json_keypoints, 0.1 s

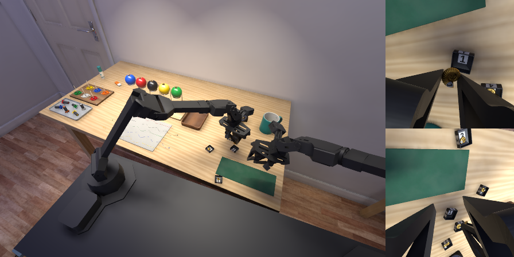R 304 -53 132, 15 49 -86, -25 86 45, 30. L 420 24 76, 4 -29 -96, 53 82 -23, 16. Camera -132 29 707, 64 25 -73, 36 -93 0
{"right": {"points": [285.6, -111.2, 235.1, 309.8, -74.1, 120.8, 297.2, -31.0, 143.1]}, "left": {"points": [414.7, 59.0, 191.1, 429.3, 38.9, 72.3, 409.9, 9.2, 80.5]}}

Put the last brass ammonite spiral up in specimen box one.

{"right": {"points": [276.5, -100.9, 236.6, 309.4, -71.7, 122.2, 292.7, -27.7, 139.6]}, "left": {"points": [417.3, 44.4, 185.1, 435.9, 37.4, 65.6, 419.7, 8.5, 69.4]}}
